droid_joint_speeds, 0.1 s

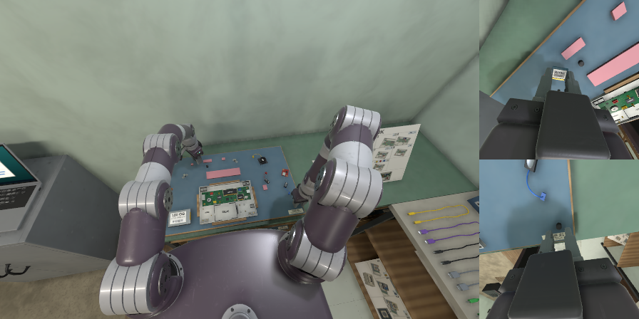R joints 32 35 40 110 -1 -4 -31, 288 -332 53, 0 0 -100, 0 -100 0, 24. L joints -6 73 9 49 2 46 -47, 606 121 64, 4 -3 -100, -78 -62 -1, 29. Torso joints 827. Base. Camera 16 -12 853, 57 -9 -82, -16 -99 0

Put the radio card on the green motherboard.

[-0.01, 0.00, 0.00, 0.00, 0.01, 0.00, -0.01, 0.75, -0.41, -0.78, 0.54, 0.97, -0.05, -0.70, 1.25, 0.83, 0.000, 0.000, 0.000, 0.00]
